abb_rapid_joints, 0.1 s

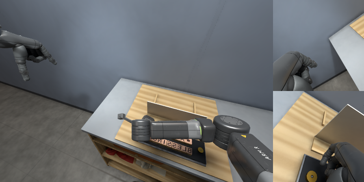R joints 63 14 -94 110 27 -103 118, 388 13 919, 4 10 -99, 92 -39 0, 24, tips 16 20 106, 17 74 108, 6 44 74, -10 40 66, -21 39 59. L joints 149 82 -116 109 97 -83 17, 388 401 1273, 0 0 -100, -98 17 0, 70, tips 15 13 123, 15 -101 125, 7 -43 74, -10 -40 66, -22 -40 59. Torso joints 390. Base. Head 7 42. Camera 74 13 1488, 73 9 -67, 12 -99 0
T_ROB_R: MoveAbsJ [63.2,14.1,-93.9,110.1,26.7,-102.7,118.5], vmax, fine, tool0;
T_ROB_R: g_MoveTo 23.7;
T_ROB_R: Set_thumb [16.4,20.0,106.2];
T_ROB_R: Set_index [16.6,73.6,107.7];
T_ROB_R: Set_middle [6.4,43.7,73.9];
T_ROB_R: Set_ring [-9.8,39.9,65.8];
T_ROB_R: Set_little [-21.0,38.7,59.0];
T_ROB_L: MoveAbsJ [149.2,82.4,-115.8,109.0,97.0,-83.3,17.4], vmax, fine, tool0;
T_ROB_L: g_MoveTo 69.9;
T_ROB_L: Set_thumb [14.9,12.6,122.7];
T_ROB_L: Set_index [14.8,-101.3,125.0];
T_ROB_L: Set_middle [6.5,-43.4,74.1];
T_ROB_L: Set_ring [-9.5,-40.3,65.6];
T_ROB_L: Set_little [-21.5,-39.6,59.1];
Set_torso [390.0];
Set_base [0.0,0.0,0.0];
Set_head [6.9,42.3];

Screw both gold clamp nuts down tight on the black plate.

T_ROB_R: MoveAbsJ [65.0,17.5,-92.0,115.8,29.2,-106.1,117.6], vmax, fine, tool0;
T_ROB_R: g_MoveTo 28.5;
T_ROB_R: Set_thumb [15.9,15.9,107.3];
T_ROB_R: Set_index [16.0,77.5,108.2];
T_ROB_R: Set_middle [6.4,43.5,73.5];
T_ROB_R: Set_little [-20.8,38.7,59.2];
T_ROB_L: MoveAbsJ [149.2,82.4,-115.8,109.1,97.0,-83.2,17.5], vmax, fine, tool0;
T_ROB_L: g_MoveTo 70.0;
T_ROB_L: Set_thumb [15.0,12.0,123.1];
T_ROB_L: Set_index [14.8,-105.0,123.5];
T_ROB_L: Set_middle [6.5,-43.5,74.2];
T_ROB_L: Set_little [-21.4,-39.6,59.2];
